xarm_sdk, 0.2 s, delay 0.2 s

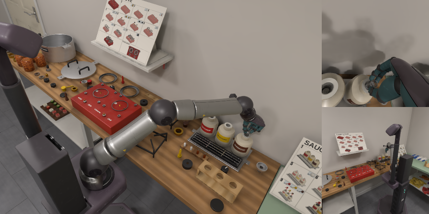R 681 -399 164, 1 0 -100, 87 -50 0, 13, tips 15 31 124, 24 58 126, 6 60 125, -10 43 56, -22 42 51. Base. Camera -200 -519 942, 60 46 -65, 64 -77 5
arm.set_servo_cartesian([680.8, -399.1, 164.4, 179.8, -0.4, 59.9])
arm.set_gripper_position(119)
arm.move_thumb(14.6, 30.7, 124.2)
arm.move_index(24.4, 58.0, 125.7)
arm.move_middle(6.3, 60.3, 125.3)
arm.move_ring(-10.4, 43.1, 55.7)
arm.move_little(-21.7, 41.5, 50.5)
base.move(0.0, 0.0, 0.0)

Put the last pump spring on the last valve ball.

arm.set_servo_cartesian([680.6, -399.1, 152.3, 179.8, -0.4, 59.9])
arm.set_gripper_position(5)
arm.move_thumb(15.8, 41.1, 121.3)
arm.move_index(22.9, 51.9, 123.6)
arm.move_middle(6.1, 55.4, 123.3)
arm.move_ring(-10.5, 42.8, 55.6)
arm.move_little(-21.3, 41.5, 50.5)
